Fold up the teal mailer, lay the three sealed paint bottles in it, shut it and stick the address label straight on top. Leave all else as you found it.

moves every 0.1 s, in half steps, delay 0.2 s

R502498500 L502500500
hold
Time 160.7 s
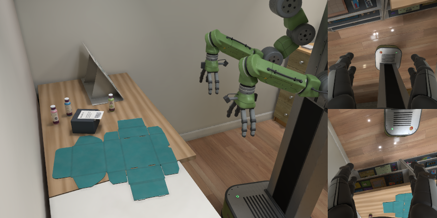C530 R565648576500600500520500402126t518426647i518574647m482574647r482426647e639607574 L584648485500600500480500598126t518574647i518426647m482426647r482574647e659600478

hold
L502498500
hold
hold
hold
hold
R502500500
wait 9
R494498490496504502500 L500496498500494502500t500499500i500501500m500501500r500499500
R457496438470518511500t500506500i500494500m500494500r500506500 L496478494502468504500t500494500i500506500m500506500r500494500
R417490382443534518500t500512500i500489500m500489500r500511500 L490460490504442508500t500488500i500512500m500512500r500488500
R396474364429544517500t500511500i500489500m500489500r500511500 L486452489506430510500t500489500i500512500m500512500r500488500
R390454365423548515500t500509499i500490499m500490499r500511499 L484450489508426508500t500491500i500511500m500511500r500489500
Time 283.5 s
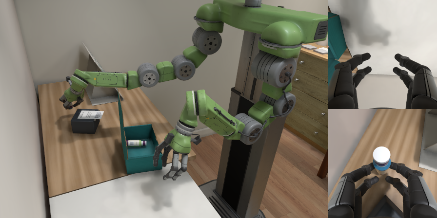C530 R383667560456577547573500569027t518478647i518521647m482515645r482483645e487621546 L506653420464591481546500411054t518535647i518465646m482465646r482535646e584640463

R583438461r500502499
R585458462
R578474465i500492498
R555486477
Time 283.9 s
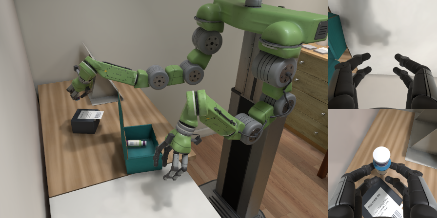C530 R399651552455576546572501569027t518478647i518521647m482514645r482484645e498623544 L506653420464591481546500411054t518535647i518465646m482465646r482535646e584640463

R530492487i500491497
R515498494i500490497m500499500r500501500
Rt500506498
Rt500507498
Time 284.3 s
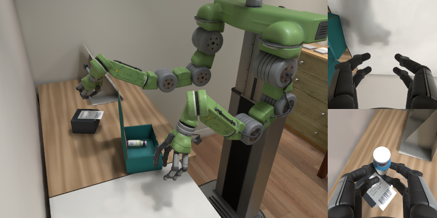C530 R411647547455576547573500569027t518478647i518521647m482513644r482485644e506626543 L506653420464591481546500411054t518535647i518465646m482465646r482535646e584640463

hold
B500500499
Rt500506498i500492497m500501500r500499500 B498503489
Rt500505499r500498501 B494508472
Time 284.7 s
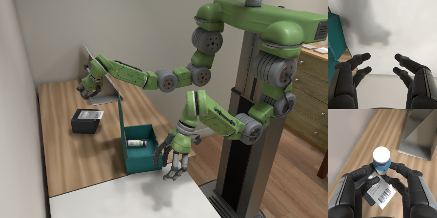C530 R411647546456577547573500569027t518478647i518521647m482512644r482486644e507626542 L506653420464591481546500411054t518535647i518465646m482465646r482535646e584640463

Ri500492498 B491514455
B489517445
B489518442
B490516447
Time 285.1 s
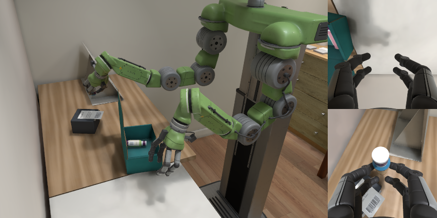C530 R418648562461577551579500561027t518478647i518521646m482513644r482484645e512625547 L500653427462591485537500407054t518535647i518465646m482465646r482535646e582640463

Rt500505498i500494498m500502500r500499500 B492512461
Rt500504499m500503501r500498501 B496506479
Ri500495499m500503501r500497501
Ri500493498m500501501r500499500
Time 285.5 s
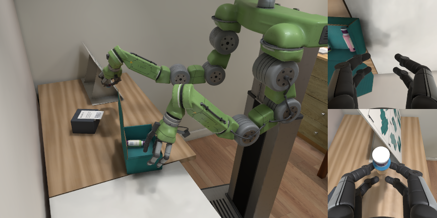C530 R432647582468577556587500549027t518478647i518521647m482514644r482484645e523625556 L494653437460591490524500403054t518535647i518465646m482465646r482535646e579640461

Rt500506498i500492497m500498499r500502499
Rm500498499r500502499
hold
Ri500492498m500499500r500501500
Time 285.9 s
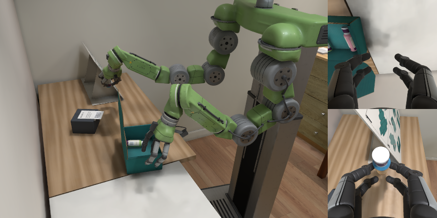C530 R431648583469577556587500549027t518478647i518521646m482515645r482483645e523625556 L493653437461591490523500403054t518535647i518465646m482465646r482535646e579640461

Rt500507497i500490497m500498499r500503499
Ri500489497m500497499
Rt500507498
Rt500508498i500487496m500497499r500503499
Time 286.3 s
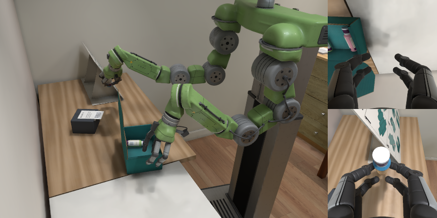C530 R432647583468577556587500549027t518479646i518521646m482513644r482485644e523625556 L494653437460591490523500403054t518535647i518465646m482465646r482535646e579640461

R533494491495506510500t500510497i500485495m500495498r500505498
R576488477486514523500i500486496m500496499r500504499
R602482459475524534500t500509497i500488496m500499500r500501500
R603480445466532541500t501507498i500490497m500503501r500497501
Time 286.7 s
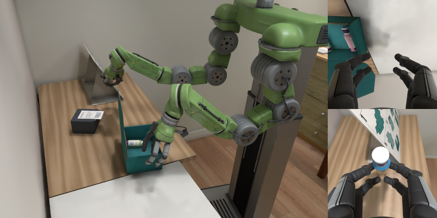C530 R436647581466577555588506546026t518478647i518520646m482509642r482489643e526627556 L493653437461591490523500403054t518535647i518465646m482465646r482535646e579640461

R593484430460536543500t501506499i500493498m500506502r500494502
R580488419456536538500t500504499i500494498m500507502r500493502
R570490410455534534500i500495499m500506502r500494502
R565492405455534532500t500503499i500495499
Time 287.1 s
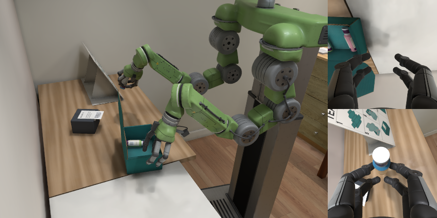C530 R456643568454577543588542520027t519478647i518521646m482512644r482486644e546636556 L494653437460591490523500403054t518535647i518465646m482465646r482535646e579640461

R559494403453534528500t500504498i500494498m500501500r500499500
R555496399452532524500t500506498i500491497m500498499r500502499
R548498396452532520500t500507498i500489497m500496499r500504499
R542502395450532518500t500510497i500485495m500492498r500508498
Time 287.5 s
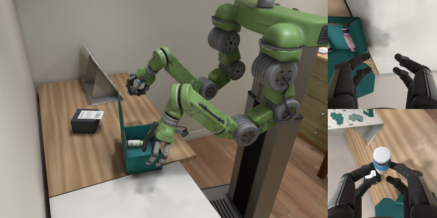C530 R469642547444577530576562481028t518478647i518521647m482516645r482482645e557641555 L493653437461591490523500403054t518535647i518465646m482465646r482535646e579640461

R532506392448532515500i500484494m500492497r500508497
R524510392449530511500i500485495m500495498r500505498
R516516393449530507500t500507498i500489496m500501500r500499500
R510520394447530503500t500505498i500492497m500506502r500494502
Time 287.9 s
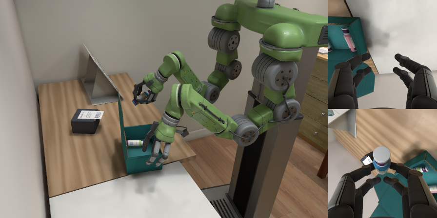C530 R477643521439578513556555438026t518479647i518521646m482508642r482490642e559646549 L493653437461591490523500403054t518535647i518465646m482465646r482535646e579640461

R504526394448530501500t500504499i500494498m500507503r500493503
R497530397448530499500t500503499i500495498m500507502r500493502
R489536403448530495500t500505499i500492498m500502501r500498501
R480542408448530493500t500507498i500490497m500498499r500502499
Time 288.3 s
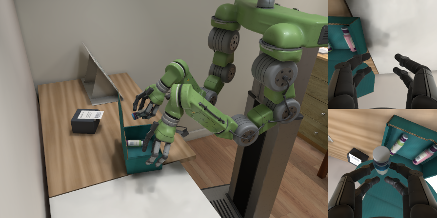C530 R478648500438579500540531414027t518478647i518521646m482513644r482485645e556650543 L493653437461591490523500403054t518535647i518465646m482465646r482535646e579640461

R482554432460522494500t500509497i500486496m500494498r500506498
R489566467480510498500t500510497m500494498r500506498
R495572489t500509497i500487496m500496499
R496574500t500508497i500489496m500500501r500500501
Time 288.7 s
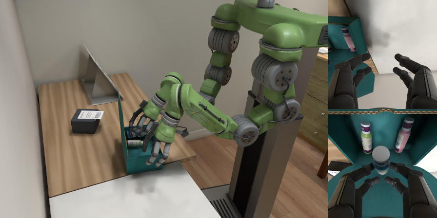C530 R474659483440579487523502403026t518478647i518521646m482512643r482487644e552654538 L493653437461591490523500403054t518535647i518465646m482465646r482535646e579640461

R498568502498500500500t500506498i500491497m500503501r500497501
R498560502t500504499i500494498m500505502r500494502
R500548500i500495499m500506502r500494502
R500534500t500503499i500496499r500495501
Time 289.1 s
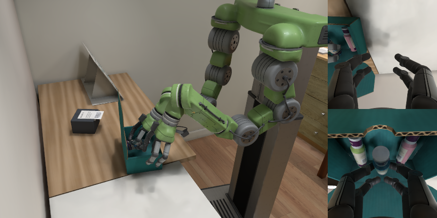C530 R473675482440579487523500403027t518478647i518521646m482511644r482487644e556659542 L494653437460591490523500403054t518535647i518465646m482465646r482535646e579640461

R502520502t500502500i500498500m500501500r500499500
Rt500501500i500499500m500497499r500503499
Rt500499500i500501500m500497499r500503499
Rt500499499i500501499m500499499r500501499
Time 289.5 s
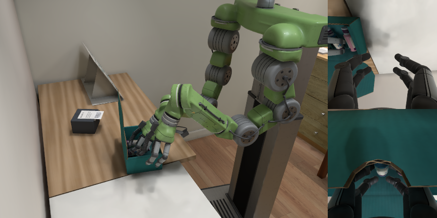C530 R473682482440579486523500403029t518477647i518522647m482515645r482483645e558660544 L493653437461591490523500403054t518535647i518465646m482465646r482535646e579640461

Rt500498499i500502499m500502499r500499499
R502498500t500497500i500503500m500504500r500497500
Rt500493500i500508500m500513501r500489501
Rt500495500i500506500m500513502r500488502
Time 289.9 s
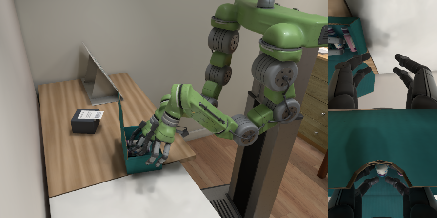C530 R473681482440579486523500403032t518476647i518523646m482514644r482484644e558660544 L494653437461591490523500403054t518535647i518465646m482465646r482535646e579640461

Ri500506500m500512502r500489502
hold
Ri500501500
hold
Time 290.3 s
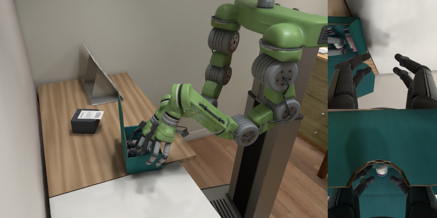C530 R473681482440579486523500403044t518470647i518530646m482527646r482472646e558660544 L494653437461591490523500403054t518535647i518465646m482465646r482535646e579640461

hold
Rm500501500r500499500
hold
R500500502
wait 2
R502494502 L500496502500506500500
R502474502 L485484507496534496500t500494500i500506500m500506500r500494500
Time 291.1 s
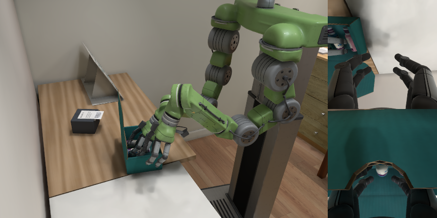C530 R473682482440579486523500403045t518470647i518530646m482530646r482470646e558660544 L494653437461591490523500403054t518535647i518465646m482465646r482535646e579640461

R502450502 L469468509493564491500t500488500i500512500m500512500r500488500
R504426502 L459456510491578493500t500488500i500512500m500512500r500488500
R506408505500498500500t500503500i500498500m500498500r500502500 L453450512492580497500t500489500i500512500m500511500r500488500
R509400513504492498500t500508500i500492500m500492500r500508500 L451446512492580501500t500497499i500505499m500505499r500495499
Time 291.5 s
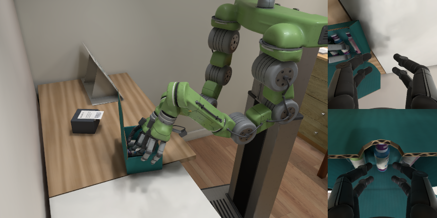C530 R473676482440579486523500403045t518470647i518530646m482530646r482470646e557659543 L490650438462593498498497400045t518530647i518469647m482470647r482531647e574635459

R512404527508484497500t500505500i500495500m500496500r500505500 L453446510494580503500t500499500i500501500m500501500r500499500
R511414553517462491500t500504499i500494499m500494499r500506499 L457452510495582508500t500499500i500501500m500501500r500499500
R505426579525442488500t500502500i500499500m500499500r500501500 L459460510495580512500t500494499i500507499m500507499r500493499
R490434587527430488500t500505500i500496500m500496500r500504500 L467472509495576516500t500499500i500501500m500501500r500499500
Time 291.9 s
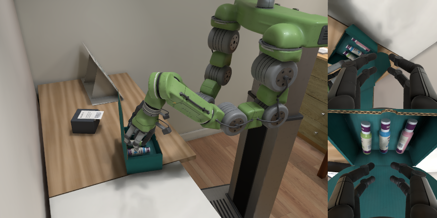C530 R475656485442580484529502404034t518476647i518525646m482525646r482475646e552654539 L479639441467593514442492419026t518522646i518479646m482479646r482521646e562621454

R476440586525426490500i500497501m500497501 L477482506497570516500t500498499i500503499m500503499r500497499
R463448577519424492500i500496500m500496500r500504500 L488492501497542512500t500501501i500498501m500498501r500502501
R454456566514424495500i500498500m500498500r500502500 Li500499501r500501501
R445466557512422499500t500506498i500492498m500492498r500508498 L504500500500502502500
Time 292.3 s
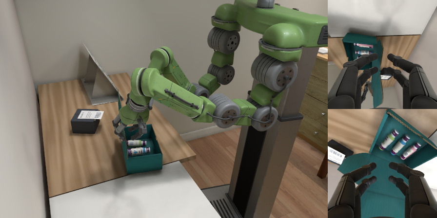C530 R473642502459588475571514431026t518480646i518522646m482522646r482478646e544643545 L472633443472591530408483464021t518519646i518482646m482482646r482518646e553611449

R439474549508424501500t500501500i500499500m500499500r500501500 L504500502500500500500
R441482535504432504500t500504499i500494499m500494499r500505499
R450490522501442506500t500497501i500502501m500502501r500497501
R467498511501460506500t500497501m500502501
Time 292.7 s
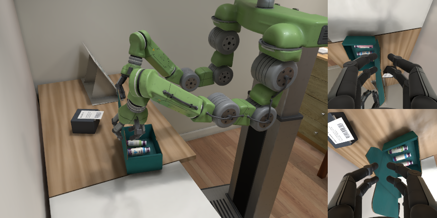C530 R462634514479591465597516483017t518484645i518517645m482517645r482484645e532626552 L471633442471591531406481470022t518519647i518481647m482481647r482519647e553611449

R484498505500478504500r500497501
hold
hold
R504500500500500502500
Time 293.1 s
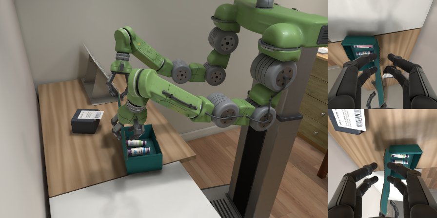C530 R453633517489591460597518514021t518481647i518518646m482518646r482482646e524618554 L471633443472591531407481470022t518519647i518481647m482481647r482519647e553611449

hold
hold
R502518498t500501500m500499500 L502516504t500499500i500502500m500502500r500498500
R505536494i500499500r500501500 L501534508i500501500m500501500r500499500
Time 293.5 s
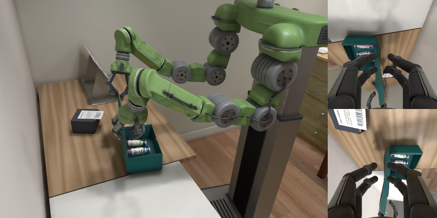C530 R454633517488591459597519515022t518481647i518519646m482519647r482481646e524619554 L471633443471591531407481470022t518519647i518481647m482481647r482519647e553611449

R505542492 L501542510
R505538490t500503500i500498500m500497500r500502500 L501538510t500497500i500503500m500503500r500497500
R505524494t500505500i500496500m500495500r500504500 L501524506t500495500i500505500m500505500r500495500
Rt500505500i500496500m500495500r500504500 Lt500495500i500505500m500505500r500495500
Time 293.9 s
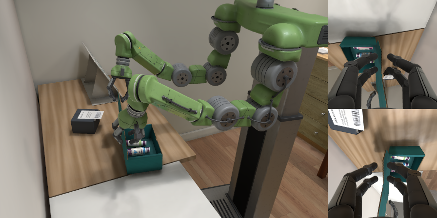C530 R454639516488591459597519515020t518482647i518518646m482518647r482482646e525624553 L471639444472591531407481470020t518518647i518482647m482482647r482518647e554615450

Rt500505500i500495500m500495500r500504500 L504500500t500497500i500503500m500503500r500497500
Ri500496500r500504500 Lt500495499i500507498m500507498r500493498
Rt500503498i500495498m500495498r500505498 Lt500498500i500503500m500503500r500497500
Rt500501500i500498500m500499500r500501500 Lt500495498i500507497m500507497r500493497
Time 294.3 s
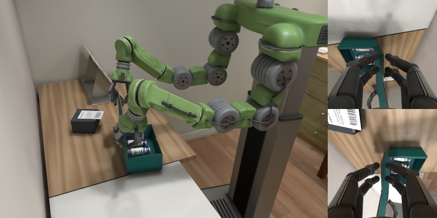C530 R454642515488591459597519515011t518487647i518514646m482513647r482486646e526627553 L471642445471591531407481470010t518513647i518486647m482486647r482514647e555617450

Rr500501500 Lt500500501i500499501m500499501r500500501
R504498500500504500500t500499501r500500501 L504498500500496500500
R510498501501522494500 L510498505502478496500t500502501r500502501
R518498500501542490500 L515498509503458490500
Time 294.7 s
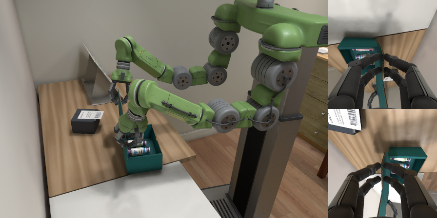C530 R454642515488591459597519515005t518490646i518511646m482510646r482488646e526626553 L471642445471591531407481470002t518509646i518491645m482491645r482509646e555617450

R524498498501552488500 L519498512505450488500
R524496496499552488500 L519496514507448491500e517510516
R523498494499552488500 L517496516507448491500
R521498492497552488500 L514498517509448491500t500497499
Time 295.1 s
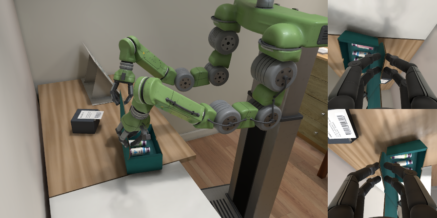C530 R457642515483592464598513488007t518488647i518511646m482512647r482489646e529629552 L473642446469592525417487446007t518512647i518489647m482489647r482511647e557620453

R519498490495552488500t500504498 L514498519511446491500t500496498m500502499
R519498488493552487500t500504498i500498500r500502500 L512498519511446493500i500503500r500497500
R519498486493554489500t500503499i500495500r500504500 L510498521511448493500t500497499i500505500r500495500
R518498484491554491500t500502499r500504500 L508498523512448495500i500506500m500501500r500495500
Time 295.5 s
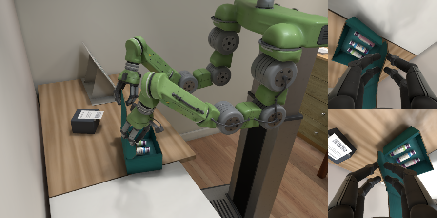C530 R461642514478593469587504451010t518485648i518511646m482513647r482489646e532632550 L476642449466592518444496417009t518514648i518489647m482488647r482511647e561623456

R516498483491552491500i500495500r500505500 L506498523512448497500t500498499i500505500r500495500
R512498483491552493500t500503499i500499500m500498499r500501500 L504500522512448497500t500492497i500506497m500507497r500494497
R510498481489552493500t500509497i500493497m500491497r500507497 L502500522514448499500t500487495i500512493m500515494r500487493
R510500481488550495500t500514495i500487493m500484493r500513493 L500500522514448501500t500484493i500516490m500519491r500481489
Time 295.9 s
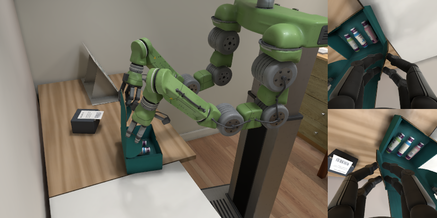C530 R464642510472592474556494418005t519485647i518506647m482512647r482493647e535636547 L478642453463592511486506401003t518514648i518495647m482489647r482507647e563628460

R513502485488544501500t500516493i500483490m500481490r500519489 L504500520509456507500
R519504492487534511500t500513494m500482491 L512504519507468515500t500488494m500516492
R528510499490516521500 L525510516500484524500
R536516505491502531500 L535516513493496532500
